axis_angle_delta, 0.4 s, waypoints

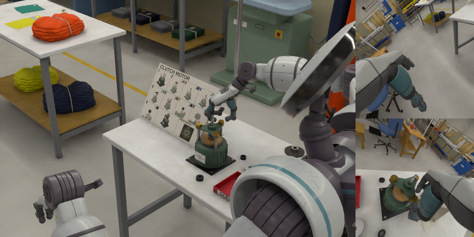R 794 -446 941, -1 0 -100, 67 74 -1, 20, tips 24 30 133, 25 86 135, 9 54 93. L 635 436 1001, 0 0 -100, -100 0 0, 119, tips 21 14 152, 30 -130 154, 6 -130 154. Base. Camera -319 856 1924, 63 -60 -49, -69 -73 0

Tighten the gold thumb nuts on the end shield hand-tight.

right position: 0.0 0.0 -1.3; rotation: 0.11 0.20 -0.97 0.2; gripper: 2.0; thumb: 0.0 0.0 0.0; index: 0.0 -0.1 0.0; middle: 0.0 0.0 -0.1
left position: 0.0 0.0 0.0
base: 0.0 0.0 0.0
